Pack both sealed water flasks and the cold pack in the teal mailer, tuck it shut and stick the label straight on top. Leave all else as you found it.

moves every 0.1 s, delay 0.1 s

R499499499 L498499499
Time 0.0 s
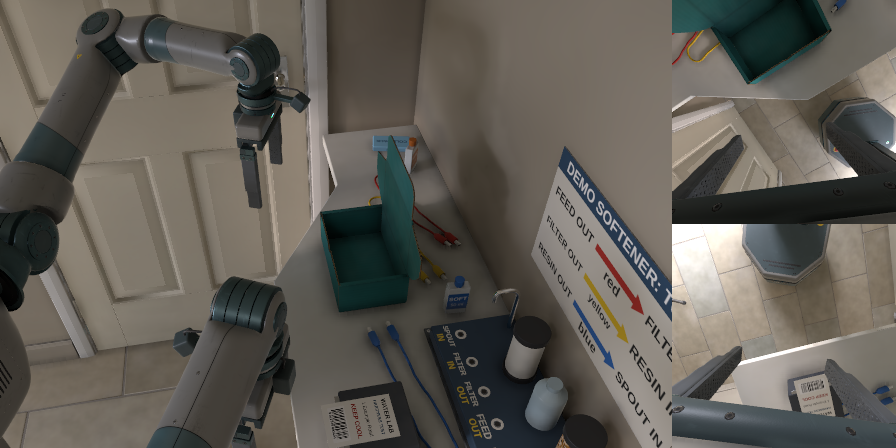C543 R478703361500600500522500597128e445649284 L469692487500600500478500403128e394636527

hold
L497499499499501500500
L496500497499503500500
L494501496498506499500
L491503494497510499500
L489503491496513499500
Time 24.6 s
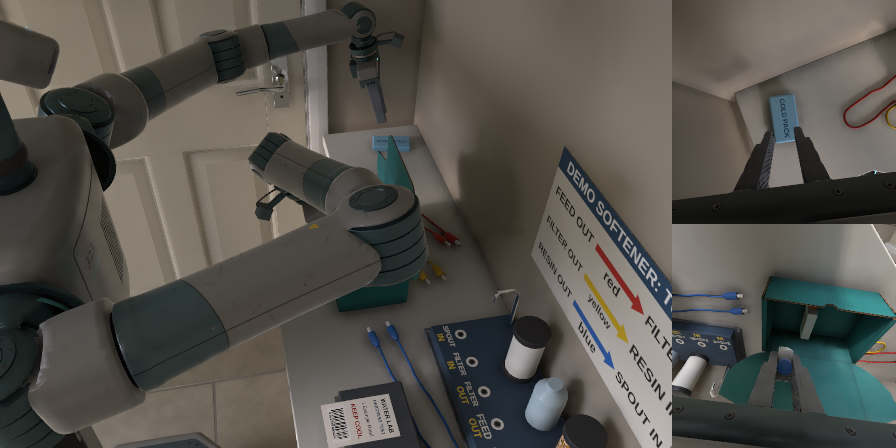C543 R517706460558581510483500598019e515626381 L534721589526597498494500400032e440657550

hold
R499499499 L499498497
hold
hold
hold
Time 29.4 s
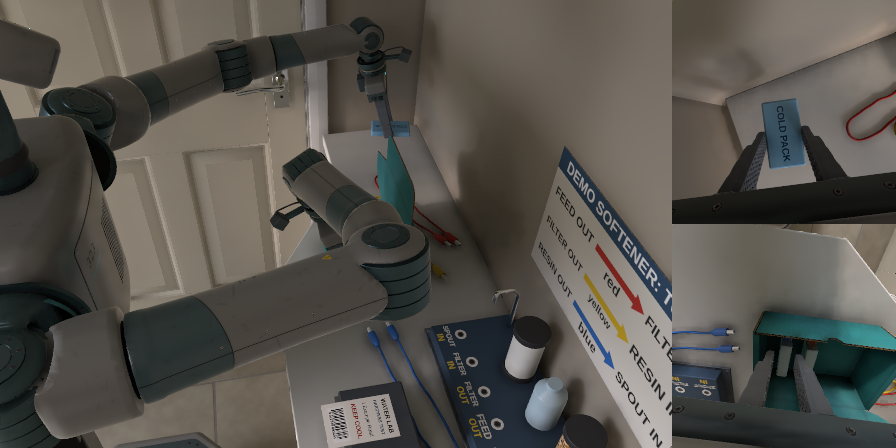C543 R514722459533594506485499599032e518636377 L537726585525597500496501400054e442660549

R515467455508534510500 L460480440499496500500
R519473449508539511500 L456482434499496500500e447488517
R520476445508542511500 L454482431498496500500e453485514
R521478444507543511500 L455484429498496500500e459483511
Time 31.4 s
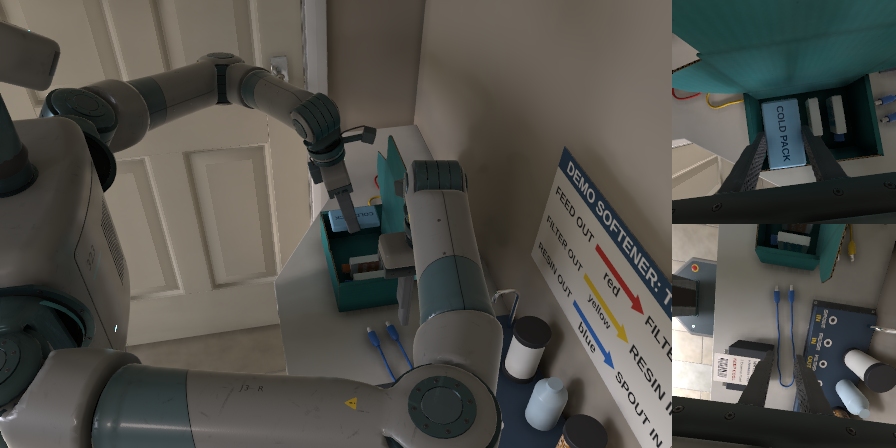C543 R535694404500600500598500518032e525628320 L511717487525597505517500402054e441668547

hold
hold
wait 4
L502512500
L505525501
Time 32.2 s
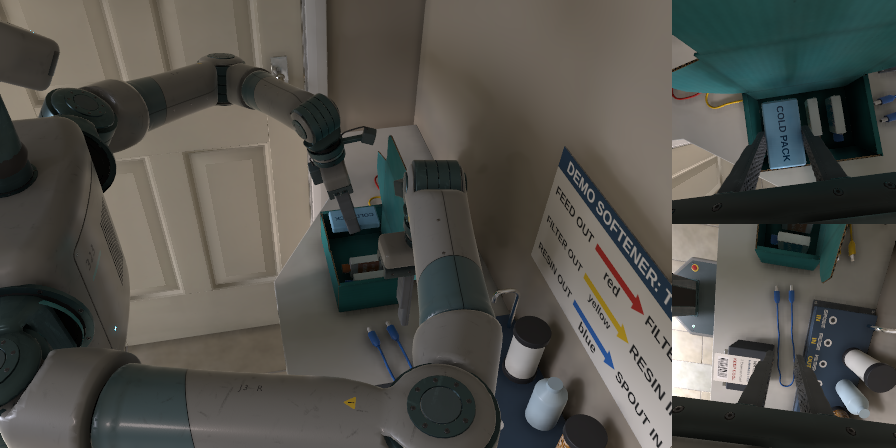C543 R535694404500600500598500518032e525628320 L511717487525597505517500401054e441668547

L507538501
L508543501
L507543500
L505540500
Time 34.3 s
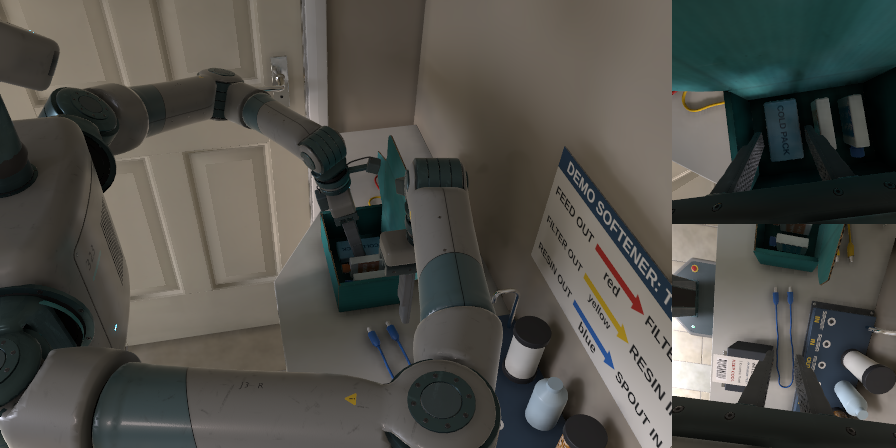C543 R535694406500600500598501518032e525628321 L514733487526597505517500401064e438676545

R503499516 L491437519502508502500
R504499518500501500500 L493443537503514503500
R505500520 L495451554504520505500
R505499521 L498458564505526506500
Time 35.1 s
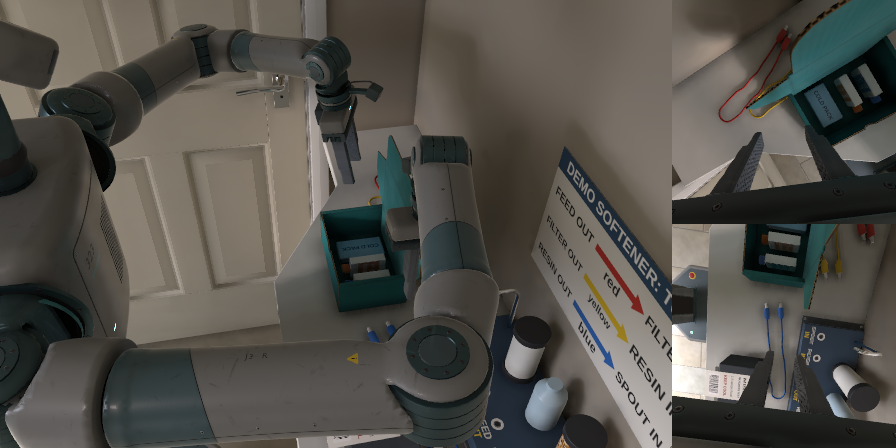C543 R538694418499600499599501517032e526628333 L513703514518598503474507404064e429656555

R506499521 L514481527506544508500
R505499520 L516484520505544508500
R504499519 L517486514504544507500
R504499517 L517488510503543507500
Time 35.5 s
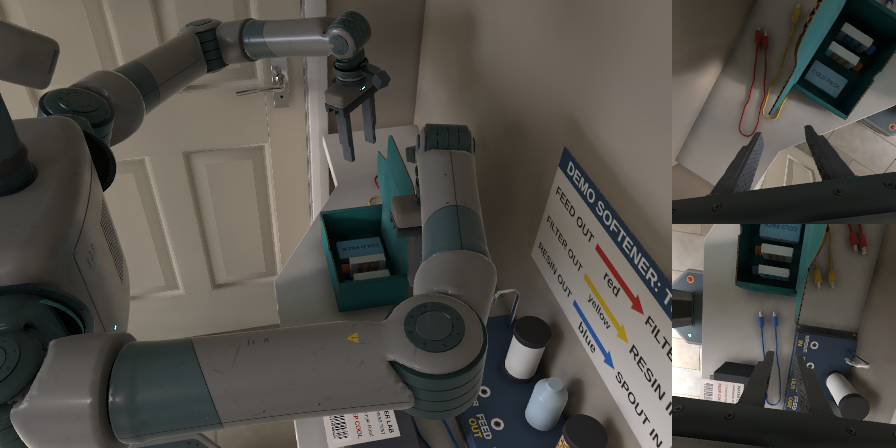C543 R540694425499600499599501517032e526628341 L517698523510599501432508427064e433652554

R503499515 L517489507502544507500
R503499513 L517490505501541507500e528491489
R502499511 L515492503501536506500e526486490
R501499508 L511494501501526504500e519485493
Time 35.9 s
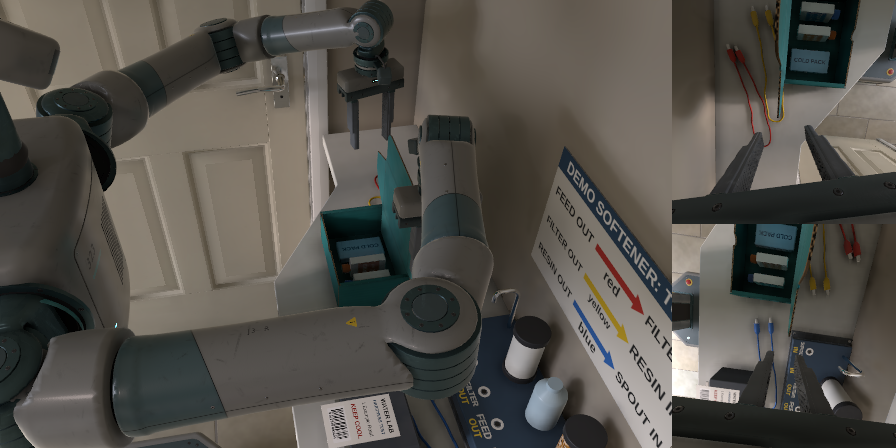C543 R542694430499600499598501517032e525629346 L523695526502600500406502465064e442651551

R500499504
L502497499500507500500
hold
L499498499
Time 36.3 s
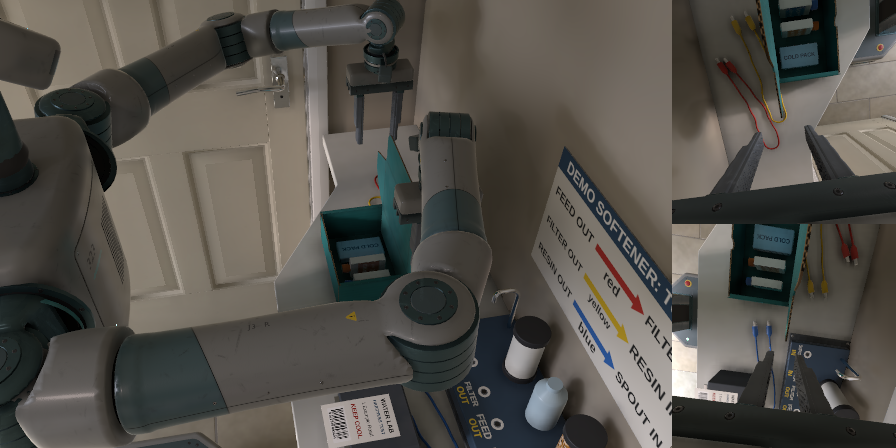C543 R542694432499600499599501517032e525629348 L525694526500600500402500482064e446647549

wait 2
R500499499 L500499499
R503499499 L503499499 B497500500
R506499499 L506499499 B494500500
R509499499 L509498499 B491501501
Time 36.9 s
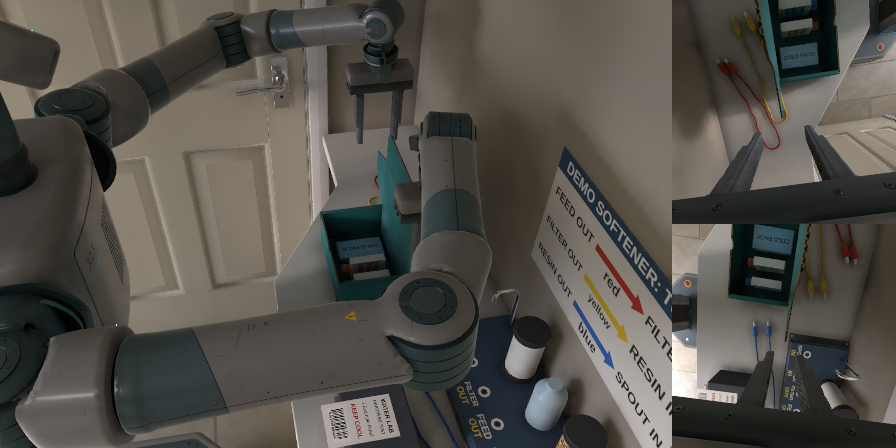C543 R542694432499600500599501517032e525629349 L525694526500600500402500483064e446647549

R511498499 L512497499 B489501501
R515499499 L516498500 B487501501
R517499499 L519499500 B486501501
R519499498 L520499499 B485501501
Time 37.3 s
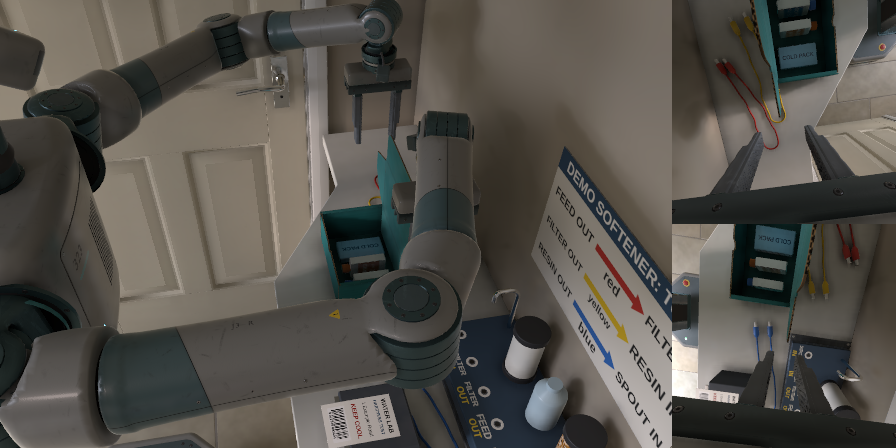C543 R541694432499600499598501518032e520629350 L524694526500600499402500482064e444647547

R519499499 L520499499 B485501501
R518499499 L519498499 B486501501
R516499500 L517498499501501500500 B488501501
R514500500 L515499499 B490501501
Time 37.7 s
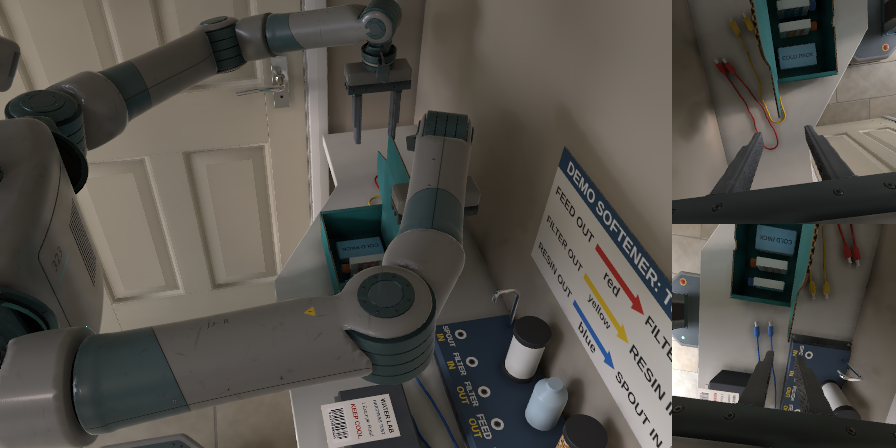C543 R541694432499600499598501518032e514629351 L524694526500600499402500482064e443646544

R511500499 L511499499 B493501500
R508500499 L507499499 B496500500
R504499498
hold
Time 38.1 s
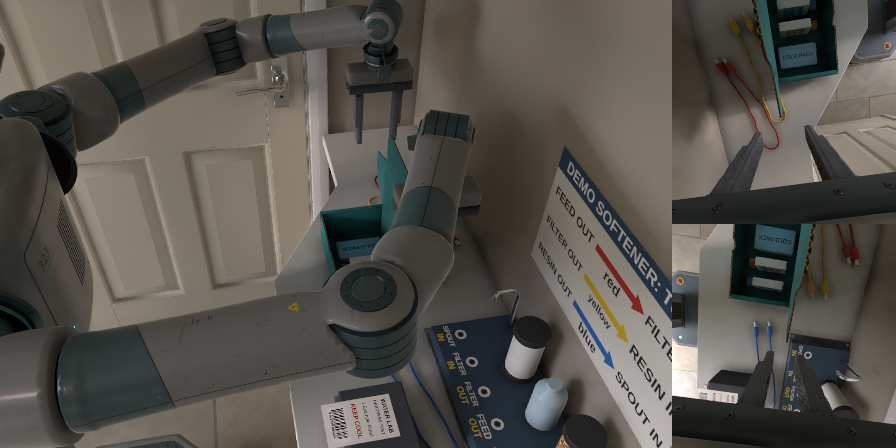C543 R542694432499600499598501518032e510629353 L525694526499600500401499483064e444646541

L500498499
R499498499500501500500
hold
hold
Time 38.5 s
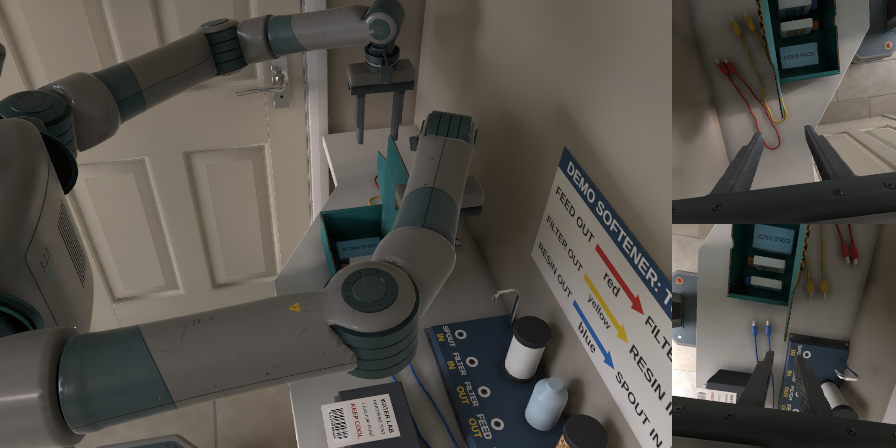C543 R543694432499600499598501518032e510629353 L526694526499600500401499483064e444646541

hold
R497502509 L501502488500500500466
R494505520 L502504478
R492507529 L503507469
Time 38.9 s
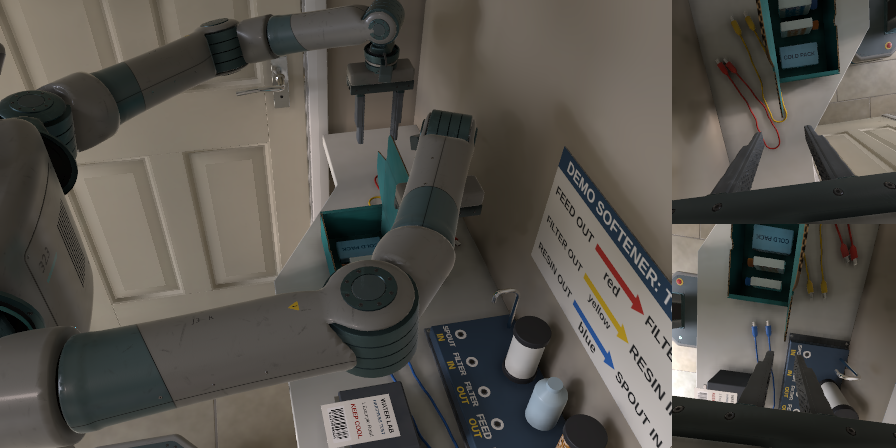C543 R543694432499600499599501517032e510629353 L526694526499600500402499483050e444646541

R491508533501500499500 L504508467500500499500
R491508533 L504509465
R492508531 L504508467
R493506522 L502505475
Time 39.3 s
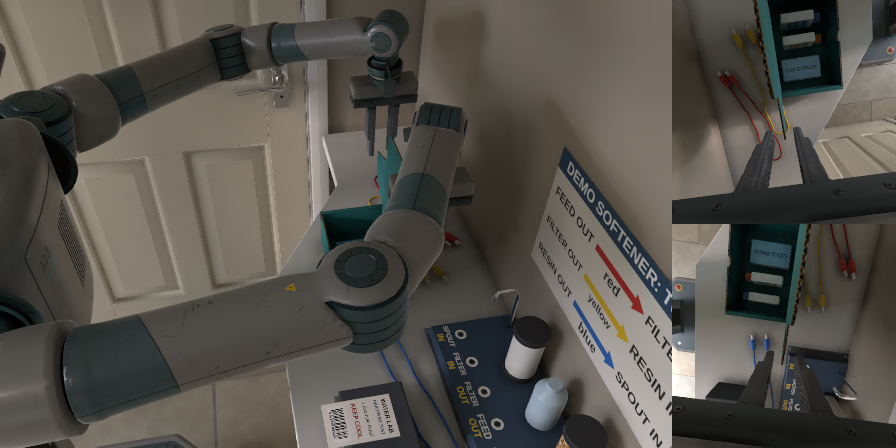C543 R540697444499600500599501517032e508631365 L527697515500600500402500483030e448649538

L501502485
R498500504
hold
hold
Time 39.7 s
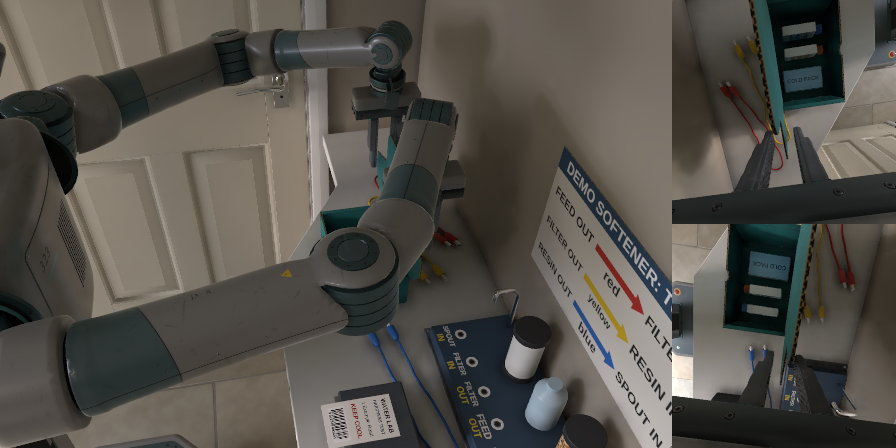C543 R539698448500600500599500517032e507632369 L528698511500600500402500483030e449650537

hold
R499499499500500499468 L499499499500500500470
hold
hold
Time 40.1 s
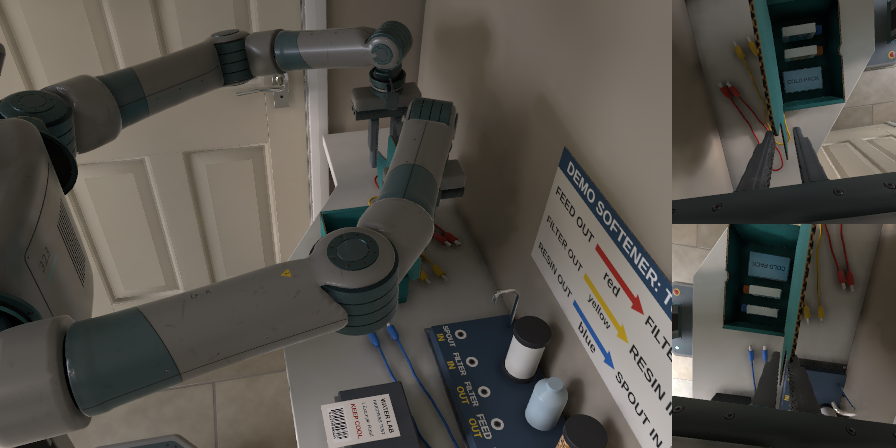C543 R539698448500600500599500517002e507632369 L528698511500600500402500483002e449650537

R499499498500500500500
R498499498500501500500 L499498498500499500500
R497499498500505500500 L498498498500494500500
R496499498500511499500 L496498498500488500500
R493499498500518499500 L493498497500480499500
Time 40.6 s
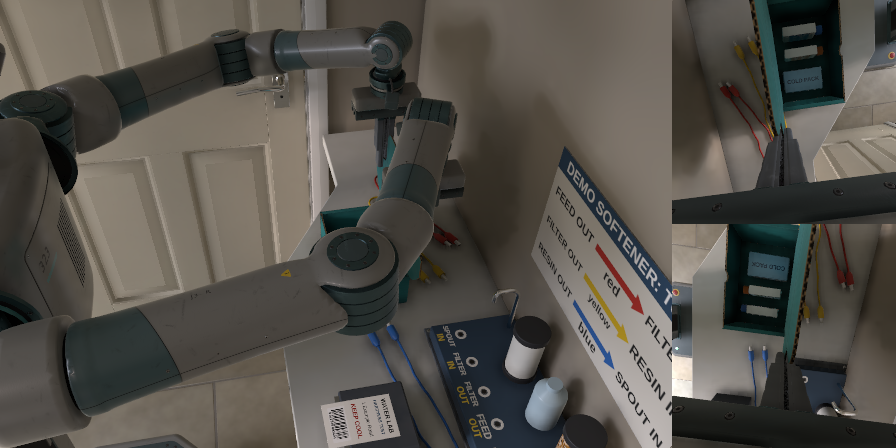C543 R539698448500600500599500516002e507632369 L528698511500600500402500481002e449650537

R492499499500525499500 L492498496500474499500
R490499499501529499500 L491498495500471499500e496499503
R490499500501531499500 L491498495500469499500e497491504
R490499500501531499500 L492499494500468500500e496491504
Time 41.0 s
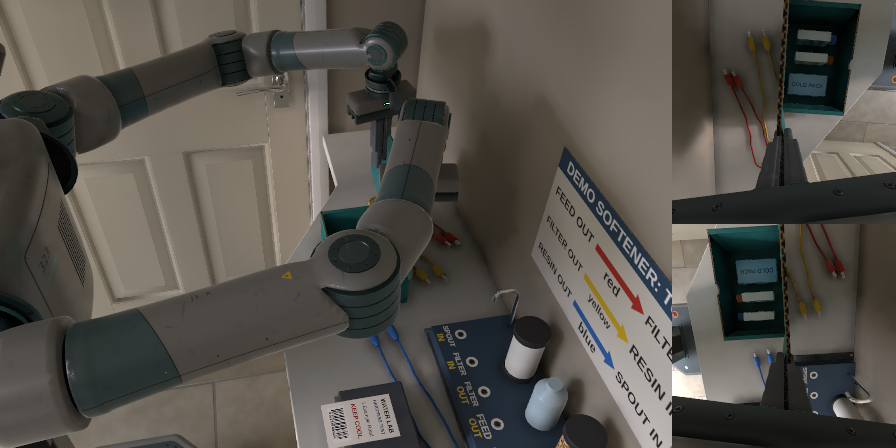C543 R537698448501600500600499493002e507631367 L526698510501600500409501458002e447651538

R490499501501531500500 L492499494500468500500
R490499502501531500500 L492499493500468500500
R490499503501532500500 L492499493500469500500
R490499503501532499500 L493499492500468499500
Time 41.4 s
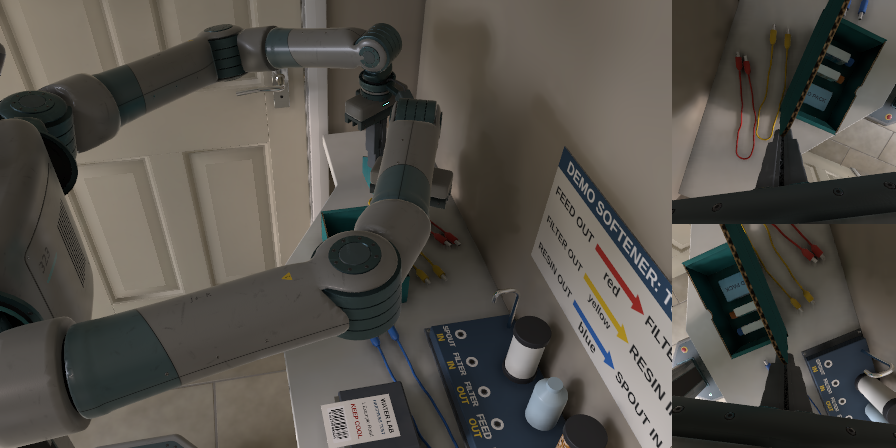C543 R535698449502600500592498460002e507631367 L524698509502600500428502430002e445649540

R491499503501532499500 L493499491500468499500
R491500504501531499500 L494499491499468499500
R492500504502531499500 L494499491499469499500
R492500505502531498500 L494499491499469498500
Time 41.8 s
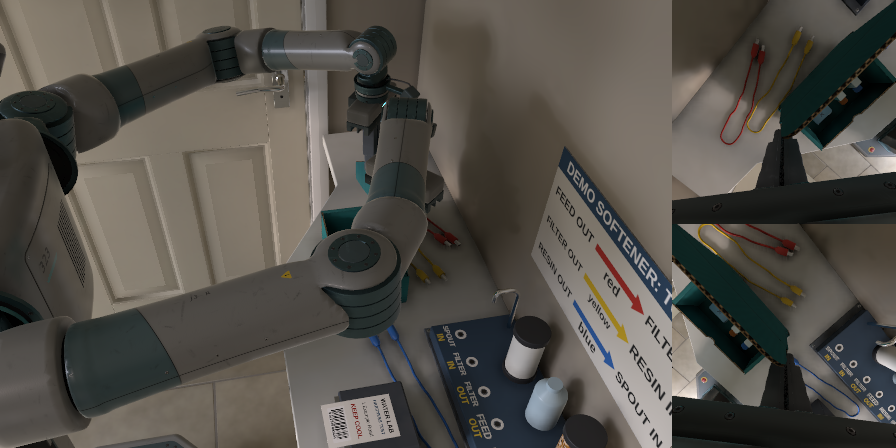C543 R532698450503600500573498432002e507631367 L522699506503600501456502410002e444650540

R492500505502531497500 L495499490499469497500
R491500506503531496500 L495500490499469496500
R491501506503531495500 L495500490499469495500e496503502
R490502505504531494500 L493501489498469493500
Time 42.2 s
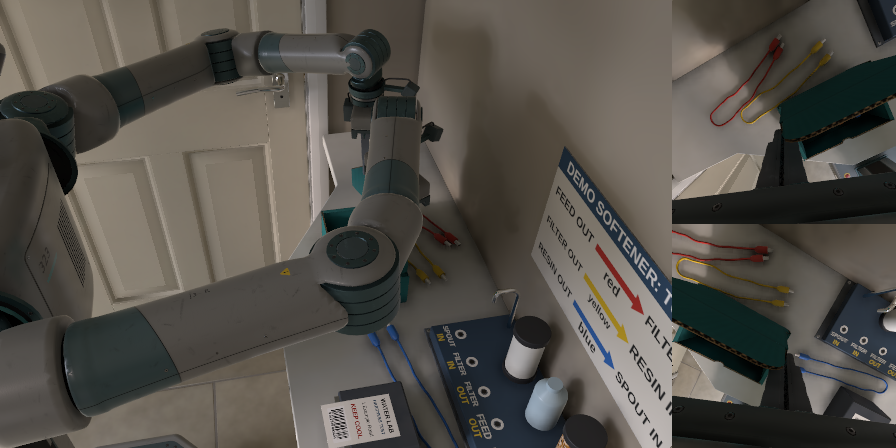C543 R530699452506600501546498411002e507630368 L521699504506600501488502401002e443652541

R489503505505529492500 L491502489498471491500
R486505503507523486500 L488505490499477485500
R482508500508517480500 L484508492500483480500
R479512498507509475500 L480511493502491475500
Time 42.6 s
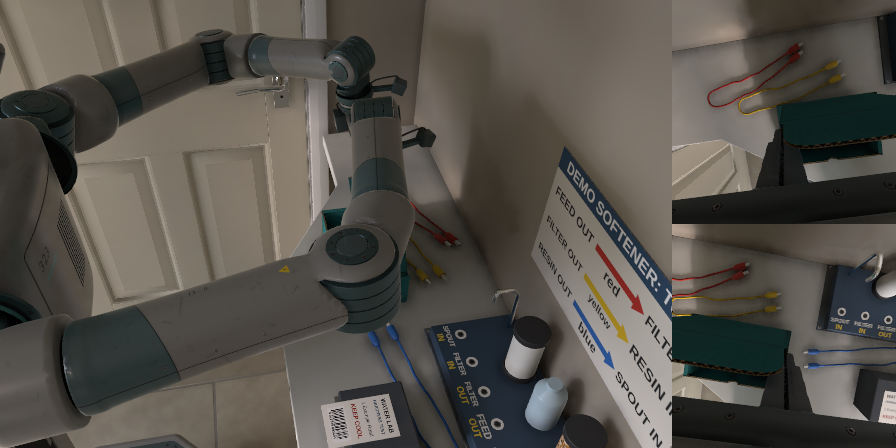C543 R527700454515599502516500401002e507629367 L519700501516599503520500402002e438653543

R478515496507504472500 L478514494504496473500e447518521
R478517495506501471500 L478516495506499471500e444519519
R479519494505499470500 L479518496506501471500
R481521494505499470500 L481520496507502471500
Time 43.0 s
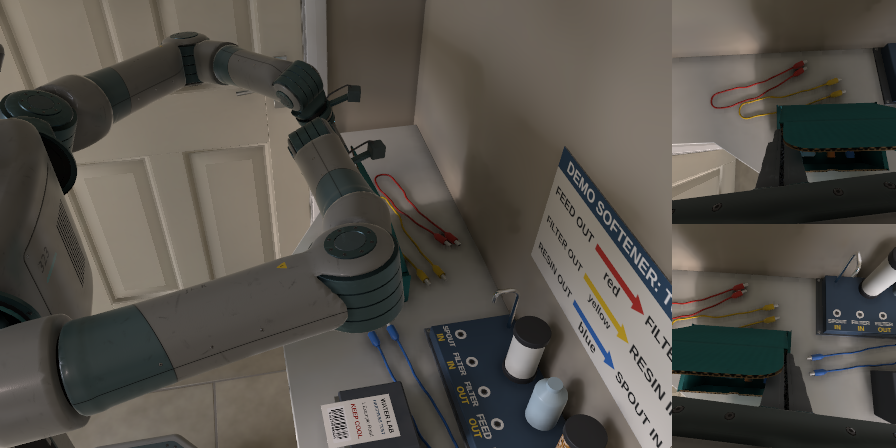C543 R521704453544590507509504401002e507627366 L513704500544589508526496404002e422658550

R483523495505498470500 L483521497507502471500
R486524495505499470500 L485522497507501472500
R487524496504499471500 L487522498507501473500
R490522496504499474500 L489521498506501476500
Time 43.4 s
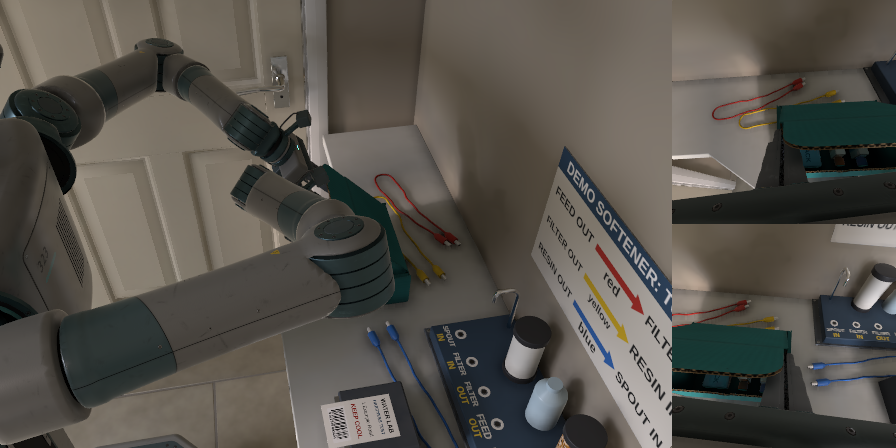C543 R516711452570570513513505401002e505631374 L508711499571569513523495403002e405664554

R492518497503499479500 L492518498506501480500
R496508497500499491500 L495508499504501492500
R500497497497499504500 L500496499501501505500
R504487498495499516500 L504485500499501517500
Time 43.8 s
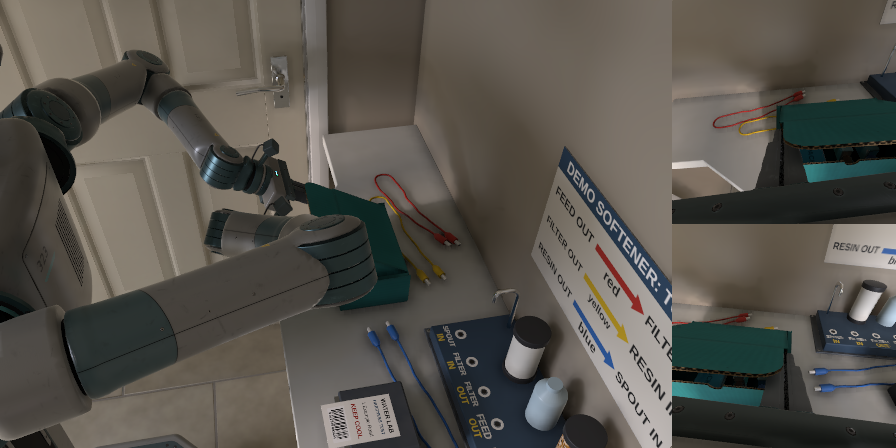C543 R513717452585550515515505401002e500639383 L505717499585550516521495402002e395671553

R507481498493498523500 L508478500498502525500
R509479498493498525500e513467467 L509477501498502526500
R509480499494498525500 L509478501498502524500
R507484500496498519500 L506483500499501518500
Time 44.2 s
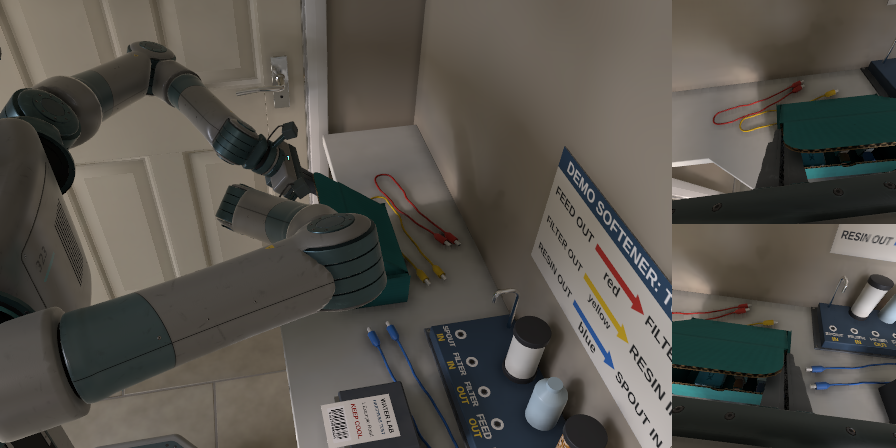C543 R515712452573567513516501401002e504631376 L507712499572568513519498402002e403664554

R504490499498499512500 L504488500
L501493499
hold
hold
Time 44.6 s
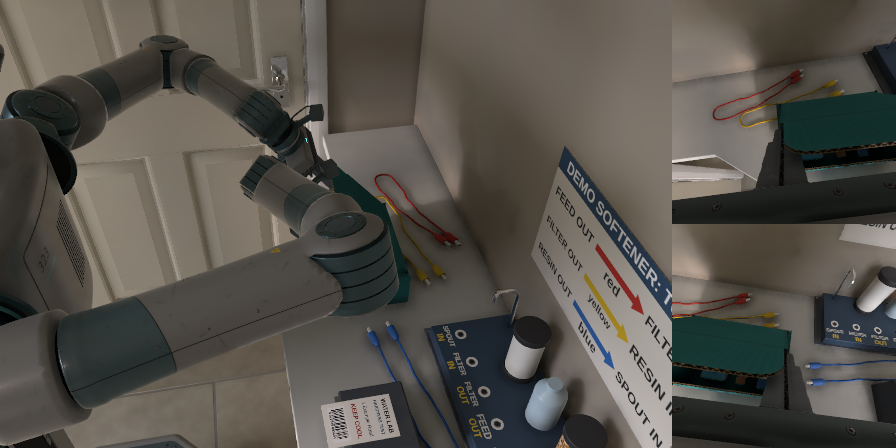C543 R517708452562578511518500402002e505626371 L509708499560579511518500402002e410661553

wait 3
R499499499
hold
hold
R499499499500500501518 L500498499500500498518
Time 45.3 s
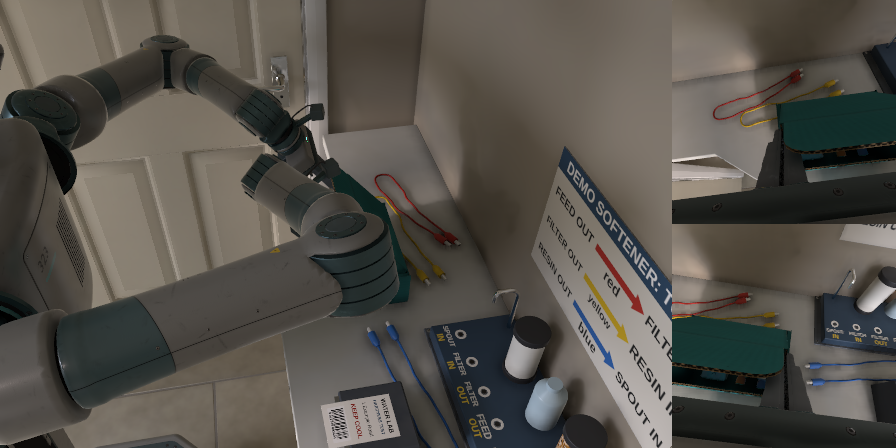C543 R517708452561578511518500402002e506626370 L509708499559580511518500402002e411661553

hold
hold
hold
R497497498 L497496498
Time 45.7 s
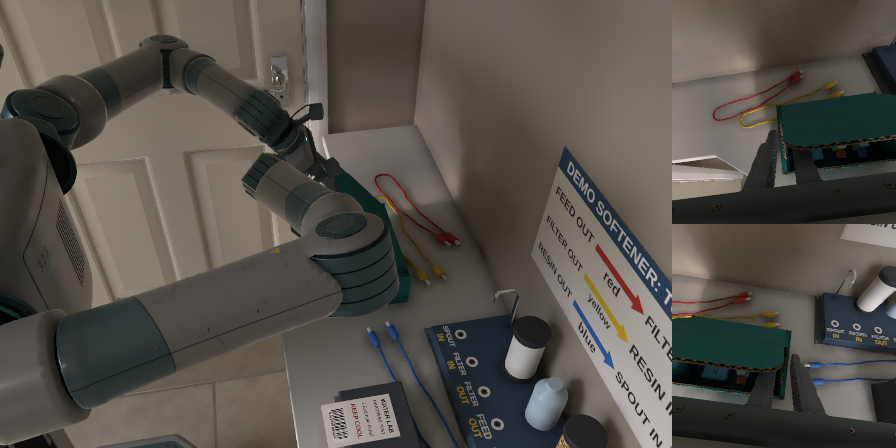C543 R517708452561579511518500402020e506626370 L509708499560579511518500402020e410661553

R492489497 L491488497
R485481495 L483479498
R481474491 L478473504497499500500
R481473484501500501500 L475473514492498501500
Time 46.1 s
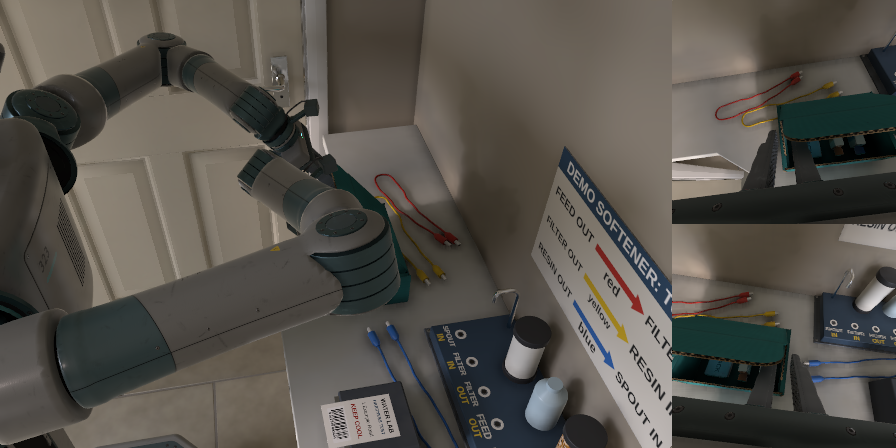C543 R515705451561579511518500402020e506625370 L506704499561579511518500402020e409660554

R489478467502499504500 L476479532483497502500
R501484455503498508500e513487444 L480484543474496504500
R521487462504498511500 L486488538466494505500
R538488481505498513500 L492488524460492506500
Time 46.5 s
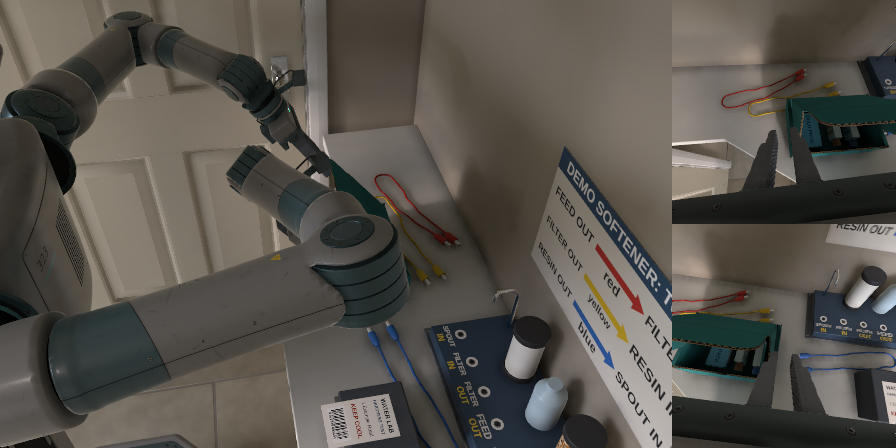C543 R512699442557581514519503402020e507620362 L499699509558582498521483404020e394650558

R549491508506497514500 L497489509458492507500
R552497529507497514500 L500490501457491508500
R548506544508496517500 L502490496458492510500
R541515552510496519500 L501490493458493512500
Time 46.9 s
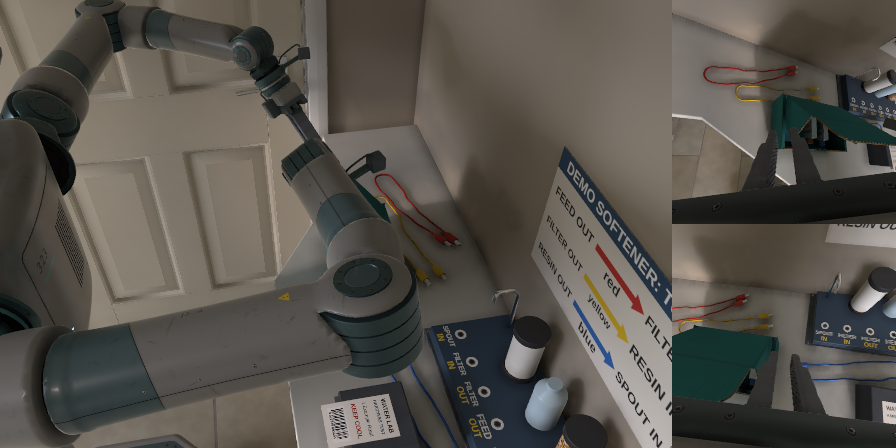C543 R527696444543588520520512403020e510621348 L498697512552578467532446422020e381643559

R533525556512495523500 L501488491458494513500
R526533557514494524500 L501488490459495514500
R520536555514494525500 L501487491461496515500e517514499
R516537552514495523500 L501488492463497515500
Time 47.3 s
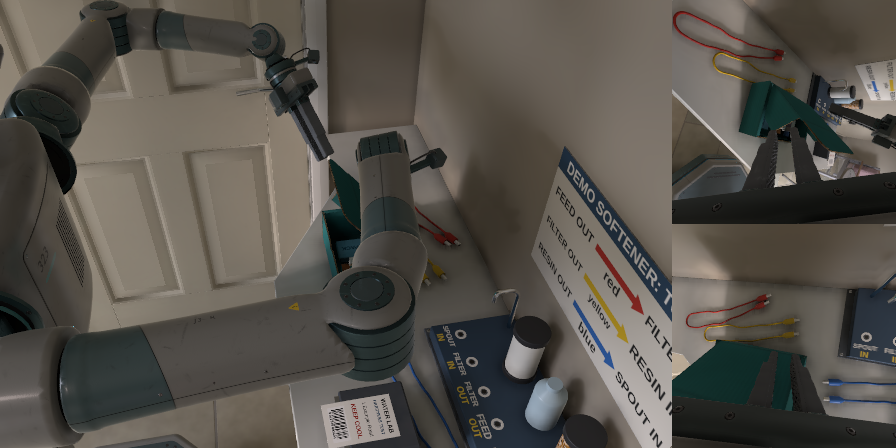C543 R537704461519593532521528406020e510633354 L498694510545564438546424455020e382645559

R511538547512495521500 L500488493463498516500
R506541543511496518500 L500488493463499517500
R500543534508497513500 L500487494462500519500
R496543526 L500486494462501520500
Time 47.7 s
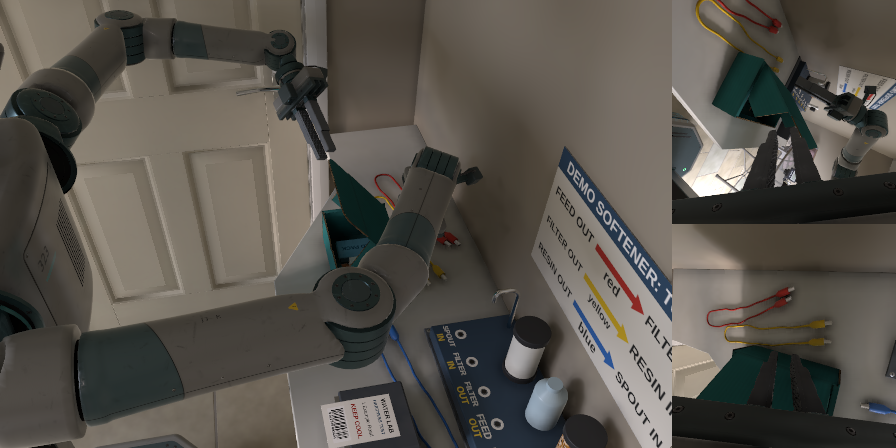C543 R542716476496590543517543411020e506649369 L499691509537542417562422488020e388650559

R493540518 L503487489467502518500
R493536513 L506489481474503514500e526535490
R493527508 L507492480483502509500e519530491
Le513521494
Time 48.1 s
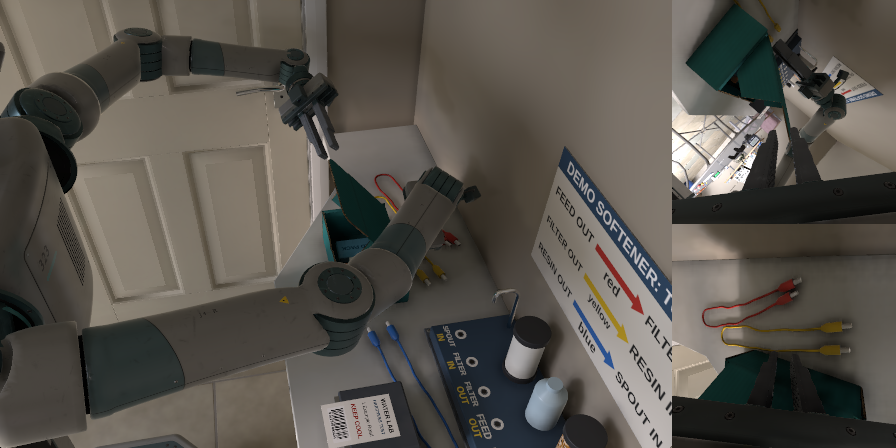C543 R541729483491588546516547413020e500658380 L500687505529518406575435511020e396658557

hold
hold
L499499498
hold
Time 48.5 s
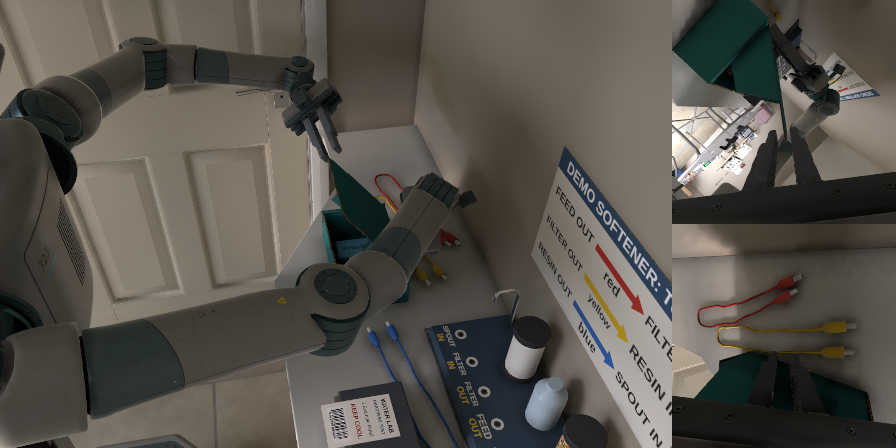C543 R540732484492588546516547413020e499661381 L501687503528513405577438514020e398663555

hold
hold
hold
R498498498 L498499498
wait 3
R497498498500500501540 L502500491500500500515
